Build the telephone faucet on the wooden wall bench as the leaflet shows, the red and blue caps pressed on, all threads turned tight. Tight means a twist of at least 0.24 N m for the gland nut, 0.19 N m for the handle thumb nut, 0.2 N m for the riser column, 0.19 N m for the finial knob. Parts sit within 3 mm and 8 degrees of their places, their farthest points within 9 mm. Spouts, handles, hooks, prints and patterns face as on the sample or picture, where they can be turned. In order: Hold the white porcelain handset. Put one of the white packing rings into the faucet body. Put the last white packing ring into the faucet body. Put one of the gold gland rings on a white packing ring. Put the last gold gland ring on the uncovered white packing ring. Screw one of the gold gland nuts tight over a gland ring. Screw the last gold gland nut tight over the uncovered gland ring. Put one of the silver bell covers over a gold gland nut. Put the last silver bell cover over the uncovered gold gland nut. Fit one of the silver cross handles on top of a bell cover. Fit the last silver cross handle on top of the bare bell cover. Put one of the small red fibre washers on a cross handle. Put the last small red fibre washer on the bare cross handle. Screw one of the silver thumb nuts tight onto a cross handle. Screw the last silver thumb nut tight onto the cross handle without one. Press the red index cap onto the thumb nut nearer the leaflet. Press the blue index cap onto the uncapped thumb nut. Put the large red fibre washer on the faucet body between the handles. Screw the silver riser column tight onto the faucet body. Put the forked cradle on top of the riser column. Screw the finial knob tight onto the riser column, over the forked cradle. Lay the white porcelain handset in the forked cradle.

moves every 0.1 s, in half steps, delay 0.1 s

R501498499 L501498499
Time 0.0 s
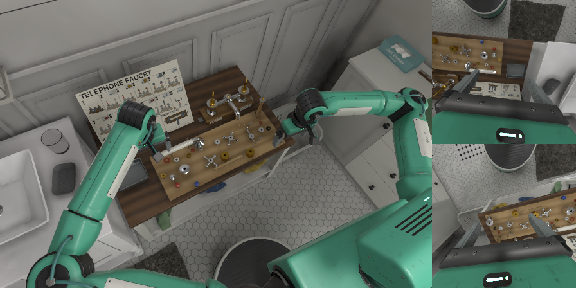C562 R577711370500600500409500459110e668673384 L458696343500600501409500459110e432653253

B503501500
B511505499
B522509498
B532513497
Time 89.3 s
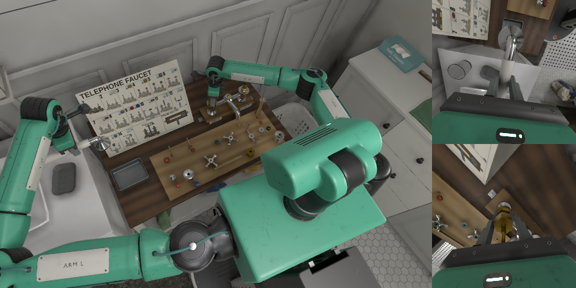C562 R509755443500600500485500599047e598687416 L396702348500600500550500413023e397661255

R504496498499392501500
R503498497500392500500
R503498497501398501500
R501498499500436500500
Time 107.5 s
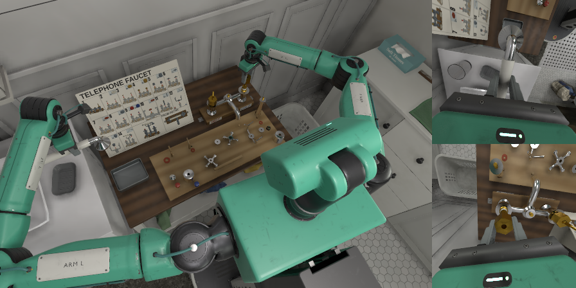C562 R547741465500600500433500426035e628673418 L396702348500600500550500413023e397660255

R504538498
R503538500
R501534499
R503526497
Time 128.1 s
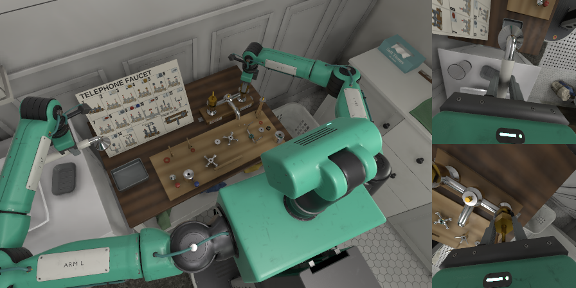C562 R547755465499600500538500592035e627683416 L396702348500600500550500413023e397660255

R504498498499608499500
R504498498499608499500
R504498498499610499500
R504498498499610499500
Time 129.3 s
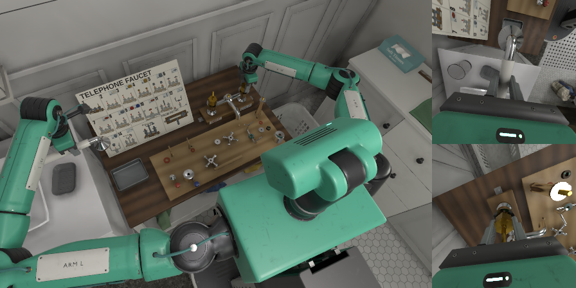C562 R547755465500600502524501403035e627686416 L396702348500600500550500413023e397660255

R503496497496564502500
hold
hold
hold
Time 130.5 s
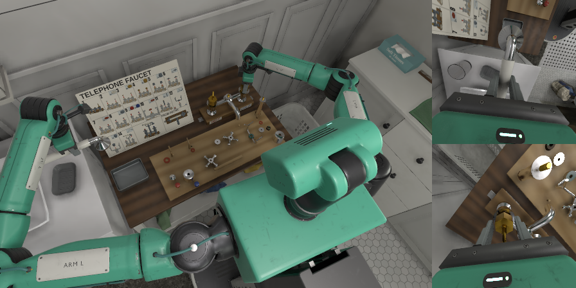C562 R547755465500600500500500400047e627687416 L396702348500600500550500413023e397660255

R504498498500392500500
R501498499501390501500
R501498499501390501500
R503498497500392500500
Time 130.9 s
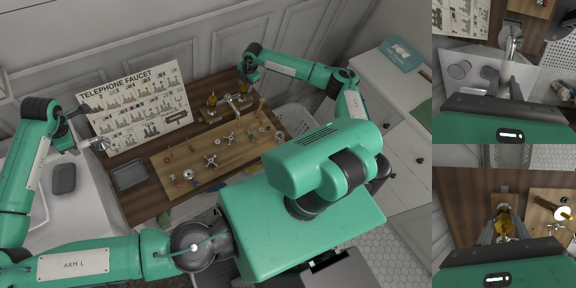C562 R547755465500600500574500433047e627686416 L396702348500600500550500413023e397660255

R503498497500392500500
R503498500499390501500e492490503
R503498500499390501500
R504498498501392501500
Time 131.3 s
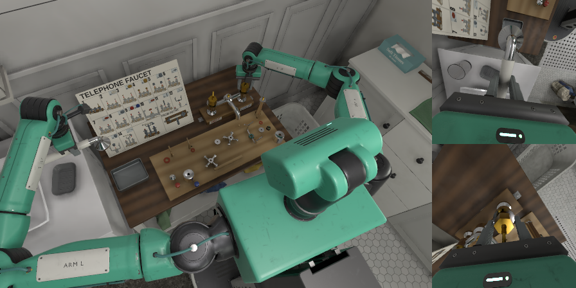C562 R547755466500600500599500510047e626684416 L396702348500600500550500413023e397660255

R503500497501392501500
R503498497501390501500
R501498499499390501500
R503498500499392501500
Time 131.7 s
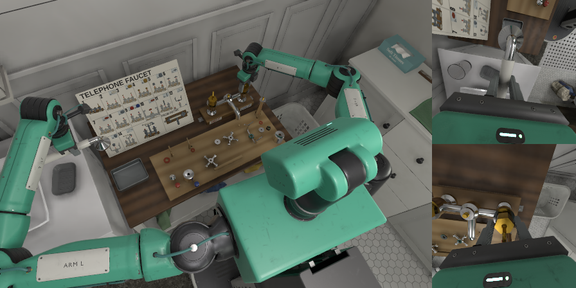C562 R547755465500600500559500581047e627683416 L396702348500600500550500413023e397660255

R503498500501392501500
R504498498501390501500
R503498497501392501500
R501498499501392501500
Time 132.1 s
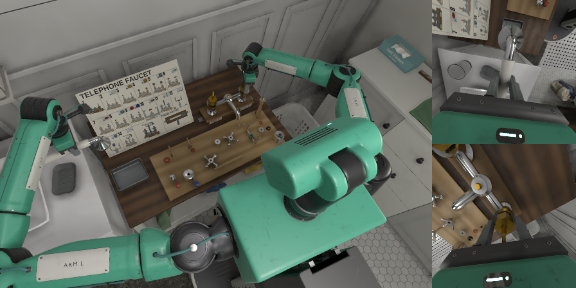C562 R547755465500600500479500598047e626682417 L396702348500600500550500413023e397660255

R503498500500400500500
R504498498500438500500
R503498497500478500500
hold
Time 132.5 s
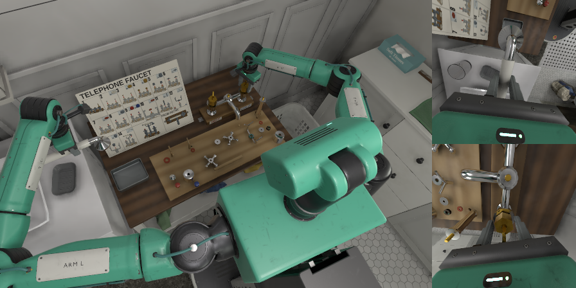C562 R547755465500600500429500570047e627682417 L396702348500600500550500413023e397660255

hold
R503500500500502500460
R503500500500500500460
R503498497500500500465
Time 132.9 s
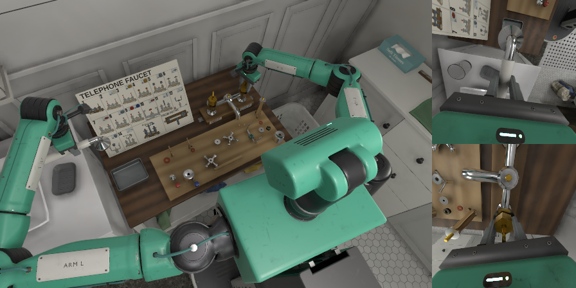C562 R547755465500600500429500570035e626682417 L396702348500600500550500413023e397660255

hold
R503498497500508500500
R504498498499546501500e492496503
R504498498500586500500
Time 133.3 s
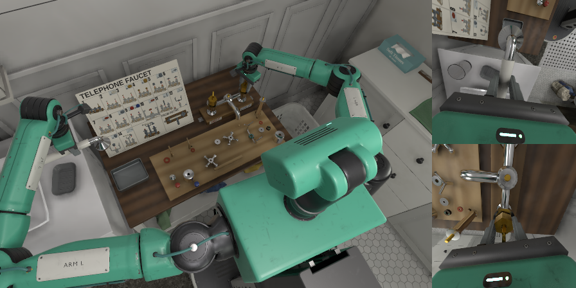C562 R547755465500600500434500575035e626682417 L396702348500600500550500413023e397660255

R504498498500604500500
R503498500499606499500
R503500500499608499500
R503500500499608499500
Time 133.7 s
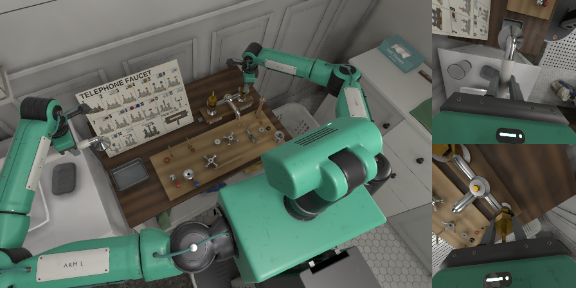C562 R547755465500600500516500599035e626682417 L396701348500600500550500413023e397660255

R504500498499608499500
R504500498497608500500
R504500498497608500500
R504500498497608500500
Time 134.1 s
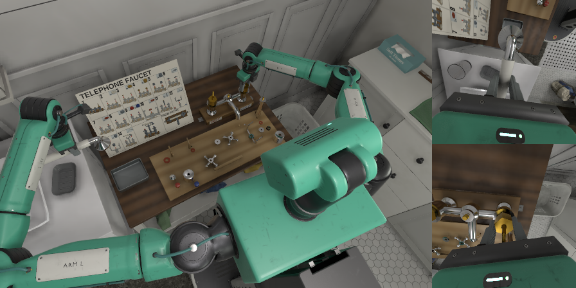C562 R547755465500600501577500563035e627683416 L396702348500600500550500413023e397660255

R504500498497608500500
R504500498497608500500
R503500500497606500500
R503500500497606500500e492502500
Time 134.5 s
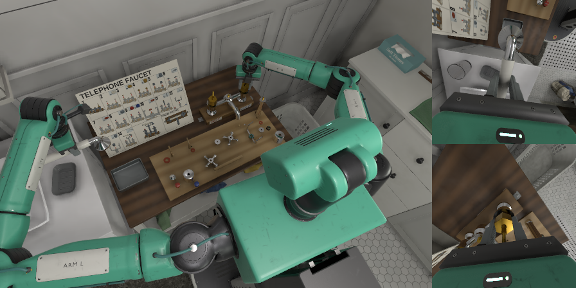C562 R547755465500600501598500478035e627685416 L396702348500600500550500413023e397660255

R503500500497590500500
R503500500497572500500
R503500500497550500500
hold
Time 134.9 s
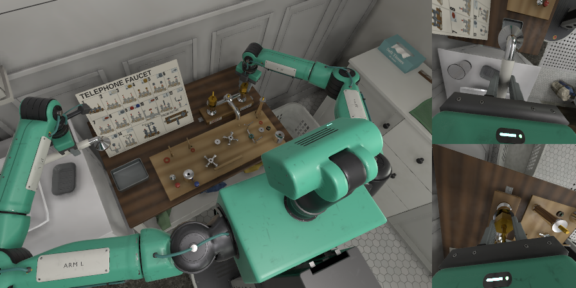C562 R547755465500600501581500442035e627685416 L396701348500600500550500413023e397660255

hold
R503500500499522501512
hold
hold
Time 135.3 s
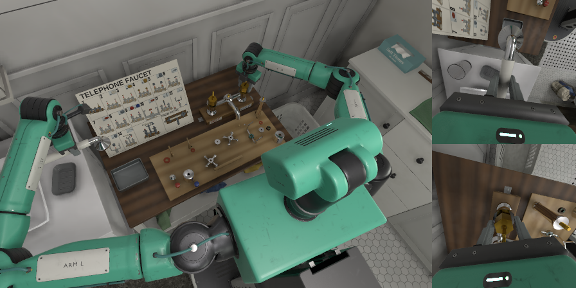C562 R547756466500600500578500437047e627685416 L396702348500600500550500413023e397660255

hold
hold
hold
hold
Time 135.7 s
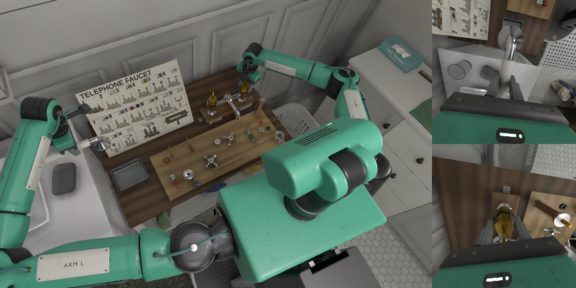C562 R547756466500600500574500433047e627685416 L396701348500600500550500413023e397660255

R504484498500500500515
R504464498
R501436499
R503416497
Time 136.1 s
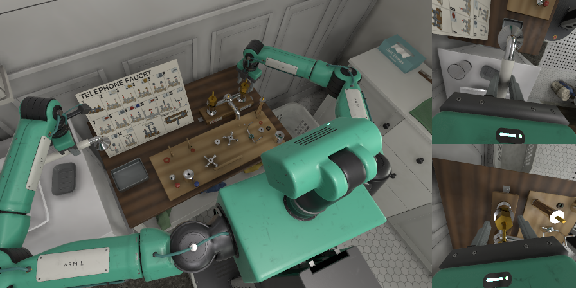C562 R547748466500600500574500433062e628682416 L396702348500600500550500413023e397660255

R508412494
R515424487
R527454468
R542486449
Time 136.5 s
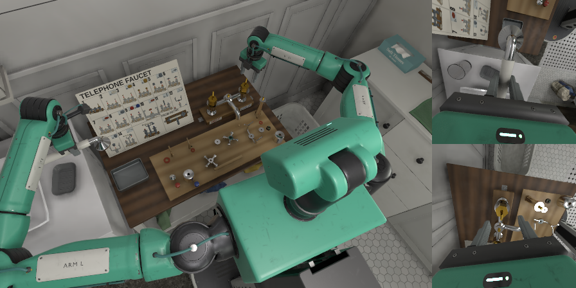C562 R549733463500600500574500433062e631676417 L396702348500600500550500413023e397660255

R554514436
R559530427
R559536424
R559536424e568508470
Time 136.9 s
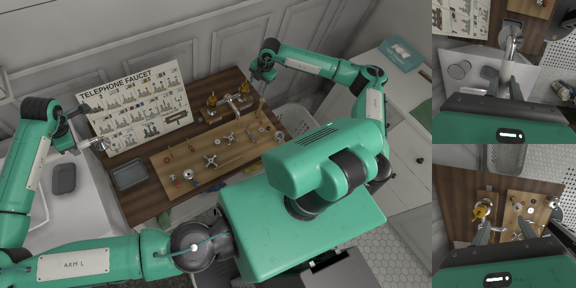C562 R562738447500600500574500433062e650678411 L396701348500600500550500413023e397660255

R559534424e564504469
R562536424
R561536425
R561536423
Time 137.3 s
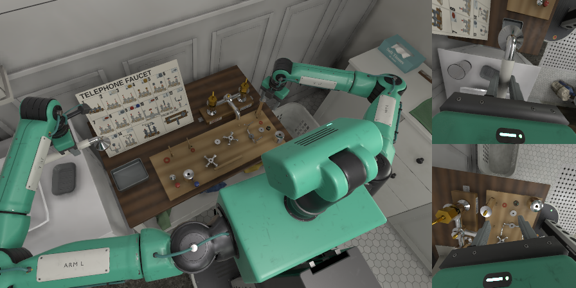C562 R575746430499600500574500433062e665679402 L396701348500600500550500413023e397660255

R559534424
R558538426
R551548436
R539556449
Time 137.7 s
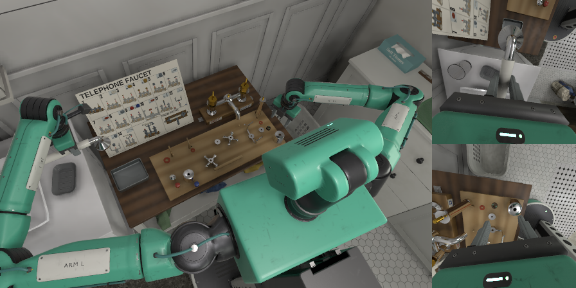C562 R586754416499600500574500433062e675680395 L396701348500600500550500413023e397660255

R524550471e511508488
R511536488e497506500
R503518497
hold
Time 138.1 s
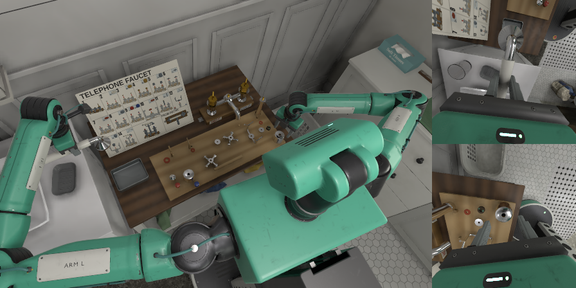C562 R590764410500600499574500433062e679682391 L396701348500600500550500413023e397660255

hold
hold
hold
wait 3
R501506499
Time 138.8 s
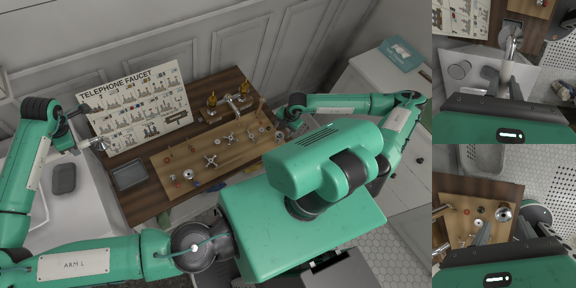C562 R590764410500600499574500433062e678682391 L396701348500600500550500413023e397660255

R503516500501500499500
R501532501
R501544501
R503546500
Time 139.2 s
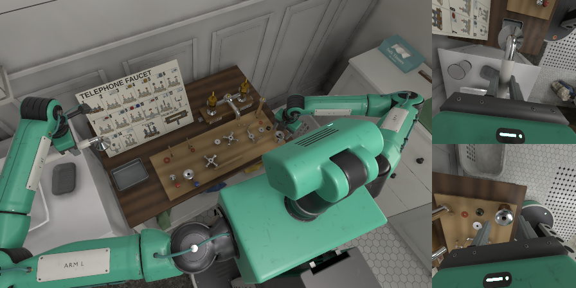C562 R590771411500600500574500433062e677685392 L396701348500600500550500413023e397660255

R503540500
R501528499
R501516499
hold
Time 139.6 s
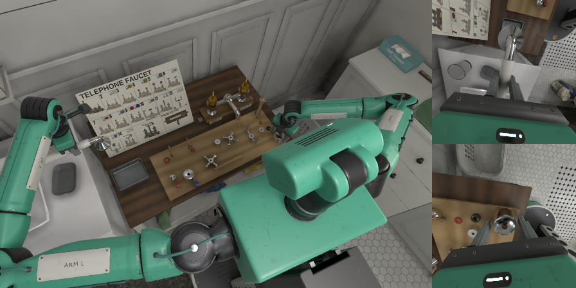C562 R590778411500600500574500433062e675688392 L396701348500600500550500413023e397660255

hold
hold
R501500499500500500460
R501500499500500500460
R501498499500500500460
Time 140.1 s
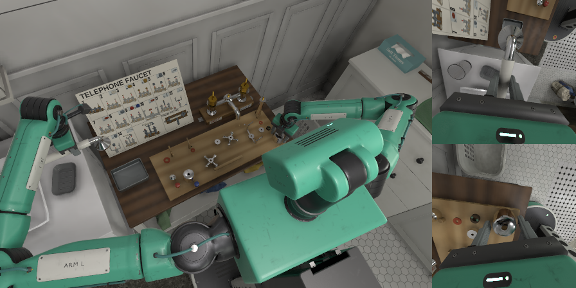C562 R590778411500600500574500433052e675688392 L396701348500600500550500413023e397660255

R503498500501500501490
R503492500501500501490
R500482500500500500490
R492464509
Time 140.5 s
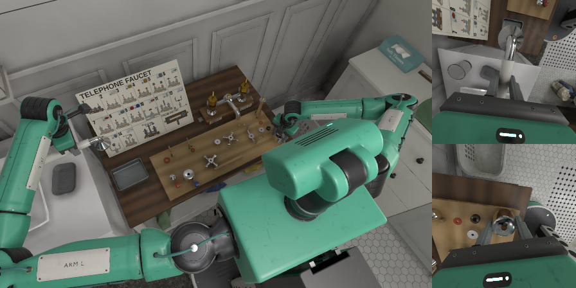C562 R590778411500600500574500433050e676688392 L396701348500600500550500413023e397660255

R481444521e487478518
R470428530
R465418538
R462416541
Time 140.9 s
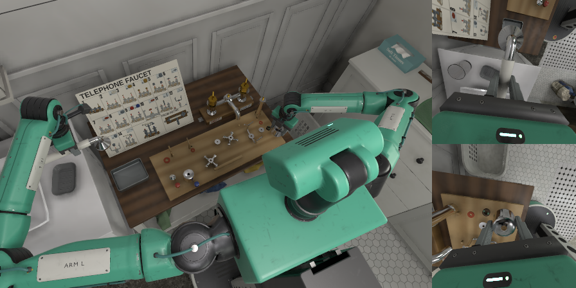C562 R586767416500600500574500433050e674684395 L396701348500600500550500413023e397660255

R461414543
R462418541
R459420544
R455424548
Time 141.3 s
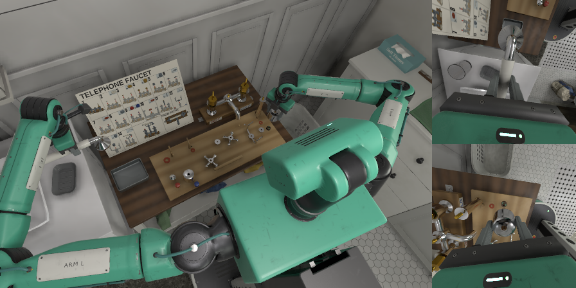C562 R577748425500600500574500433050e667679401 L396701348500600500550500413023e397660255

R451430553e445474536
R446440559
R442448563
R439458566
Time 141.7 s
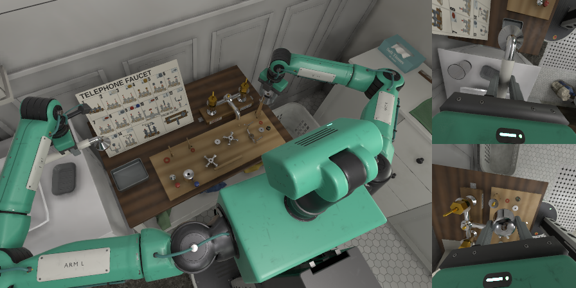C562 R566733438500600500574500433050e655674408 L396702348500600500550500413023e397660255

R439468569
R438478570
R436486569
R447494557
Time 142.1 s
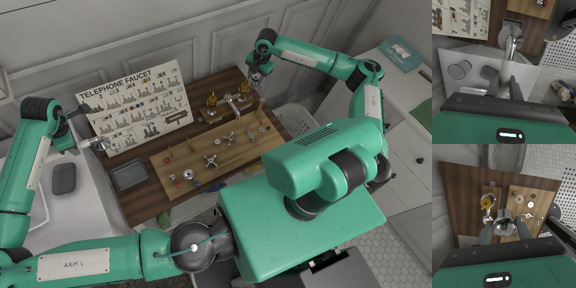C562 R550725455501600500574499433050e633672417 L396701348500600500550500413023e397660255

R466498540
R485498522
R499498507
hold
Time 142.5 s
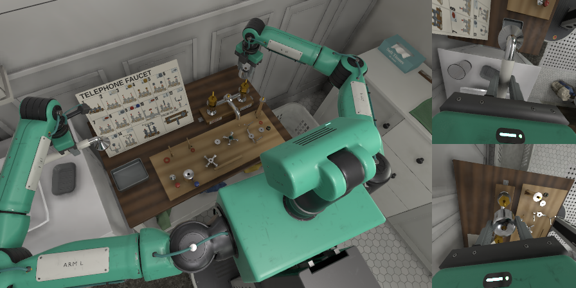C562 R542725463501600500574500433050e626672418 L396702348500600500550500413023e397660255

hold
hold
hold
hold
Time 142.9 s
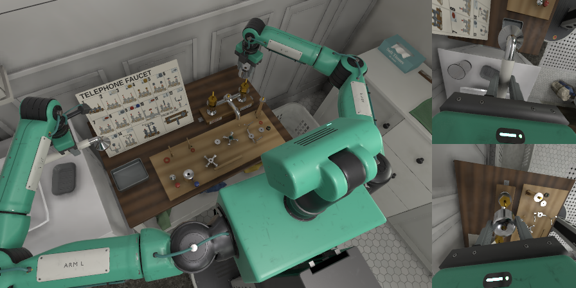C562 R542725463500600501574500433050e626672418 L396702348500600500550500413023e397660255

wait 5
R508502500
R514504502
R520510508
R524518509499500501500
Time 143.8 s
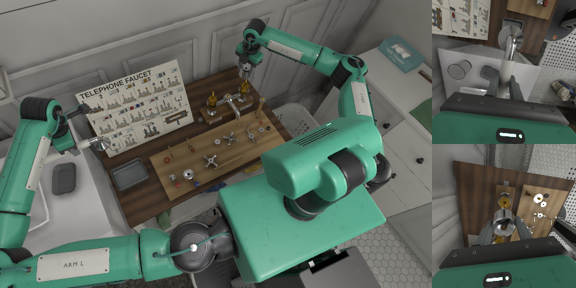C562 R544726463500600501574500433050e627672418 L396702348500600500550500413023e397660255

R521528506
R514532505
R507534501
R504538498
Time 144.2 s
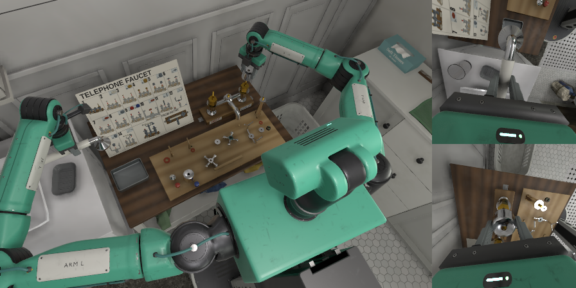C562 R547733465500600500574500433050e629676417 L396701348500600500550500413023e397660255

R501538499
R501538499
R503538497
R504536498
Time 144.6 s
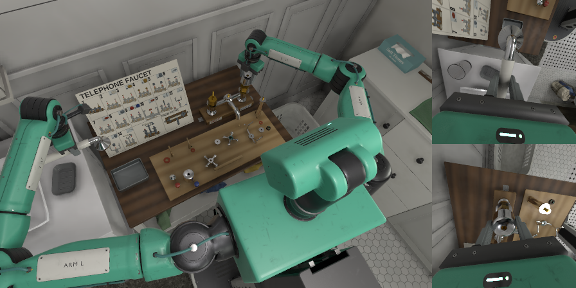C562 R547742465500600500574500433050e628680417 L396702348500600500550500413023e397660255

R504536498
R503538497
R501534499
R501528499
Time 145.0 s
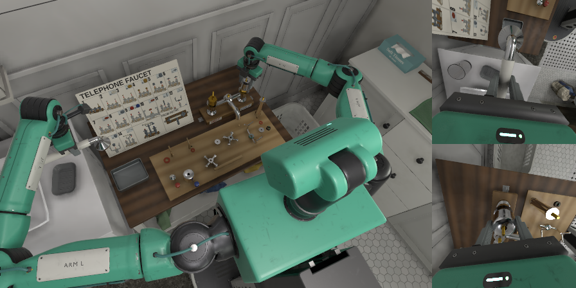C562 R547751465500600500574500433050e627684416 L396702348500600500550500413023e397660255

R504522498e487506502
R504512498
hold
hold
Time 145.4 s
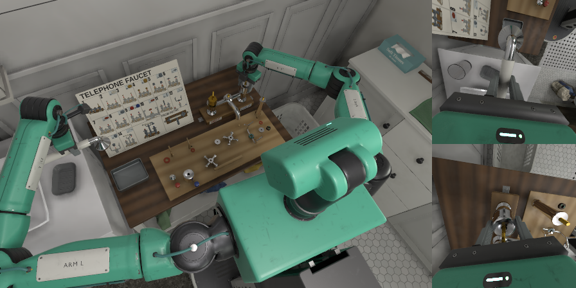C562 R547755465500600500574500433050e627685416 L396702348500600500550500413023e397660255

hold
R501500499499500501511
hold
hold
hold
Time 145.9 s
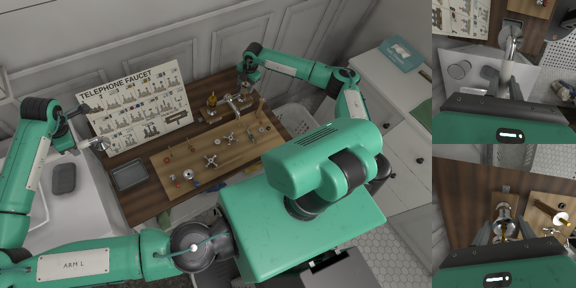C562 R547755465500600499574500433061e627685416 L396702348500600500550500413023e397660255

hold
R504498498
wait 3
R501480499
R501458499
R504432498
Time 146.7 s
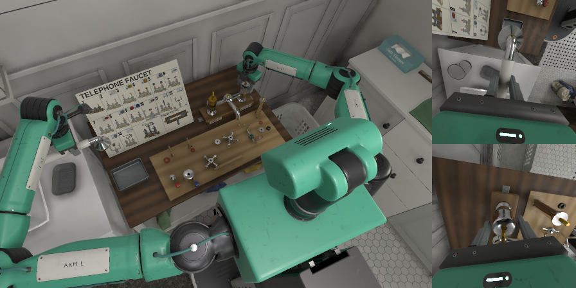C562 R547752465500600500574500433061e627683416 L396702348500600500550500413023e397660255

R504416496
R498428487
R489456474500498500500
R474488449500494500500
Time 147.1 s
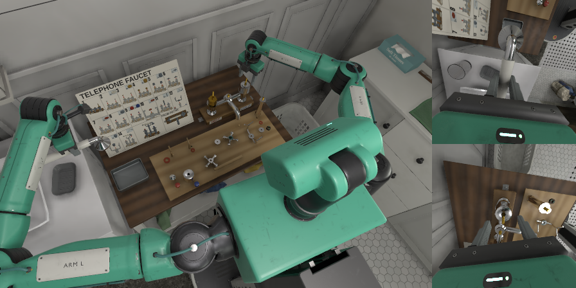C562 R547738464499600500574500433061e629678417 L396701348500600500550500413023e397660255

R460510425500492500500
R451520411500488500500
R450522407500484500500
R449522404500482500500
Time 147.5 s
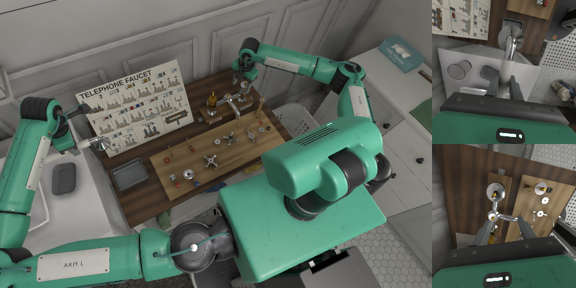C562 R538739449500600500578500438061e627679417 L396702348500600500550500413023e397660255

R450522407500482500500
R451522406500482500500e456510503
R450522407499482501500
R448520406499482501500
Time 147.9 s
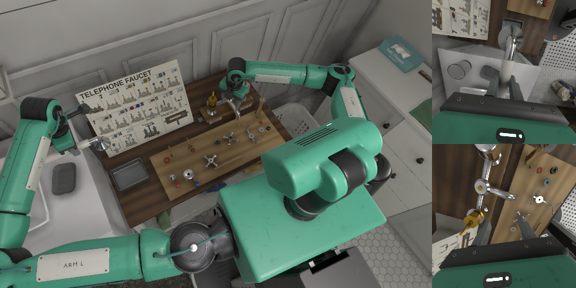C562 R525745426500600500587500451061e617683418 L396702348500600500550500413023e397660255

R449522404500484500500
R449522404500484500500
R451522406499482501500
R450520407499482501500
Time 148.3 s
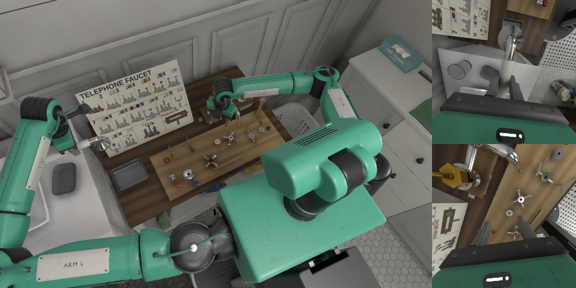C562 R514750408500600500592500461061e608686417 L396702348500600500550500413023e397660255

R450520407500482500500
R448522406500484500500
R448522406500484500500
R450520407499482501500
